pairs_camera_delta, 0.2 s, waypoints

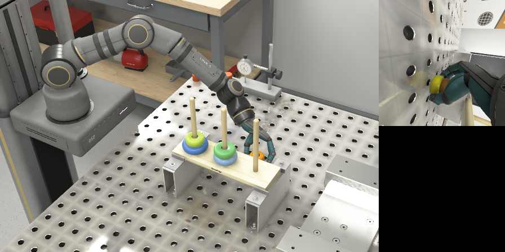R 195 101 1580, -16 98 -7, 96 13 -25, 41, tips 13 12 104, 18 66 105, 4 64 105. Base. Camera 1114, -6 -77 -63

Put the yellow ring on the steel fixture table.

position x=+0 y=+10 z=+8 rotation rx=+0.1 ry=-0.1 rz=-0.2 grip=-15 thumb thumb_x=+1 thumb_y=+10 thumb_z=-1 index index_x=-1 index_y=-7 index_z=-1 middle middle_x=+0 middle_y=-3 middle_z=-1 | base forward=+0 left=+0 turn_left=+0.0
